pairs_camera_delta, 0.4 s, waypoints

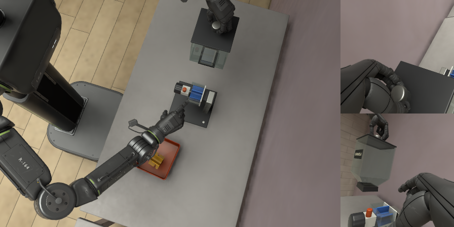R 20 -21 1066, 27 -53 81, 79 -35 -50, 56, tips 13 -8 104, 13 86 105, 5 37 62, -9 33 56, -18 33 50. L 143 -269 945, 0 24 97, -74 -66 16, 21, tips 13 -21 104, 20 -54 105, 5 -55 105, -8 -36 47, -18 -35 42. Base. Camera 1251, 0 -25 -97

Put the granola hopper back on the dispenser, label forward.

R: position x=+23 y=+8 z=+15 rotation rx=+23.2 ry=-14.6 rz=+13.3 grip=+1 thumb thumb_x=+0 thumb_y=+0 thumb_z=+0 index index_x=+0 index_y=+0 index_z=+0 middle middle_x=+0 middle_y=+0 middle_z=+0 ring ring_x=+0 ring_y=+0 ring_z=+0 little little_x=+0 little_y=+0 little_z=+0 | L: position x=-27 y=+81 z=-32 rotation rx=-0.1 ry=+0.0 rz=+0.0 grip=-15 thumb thumb_x=+0 thumb_y=-11 thumb_z=-2 index index_x=-1 index_y=+7 index_z=-2 middle middle_x=+0 middle_y=+4 middle_z=-2 ring ring_x=-1 ring_y=-1 ring_z=+0 little little_x=+0 little_y=+0 little_z=+0 | base forward=+0 left=+0 turn_left=+0.0
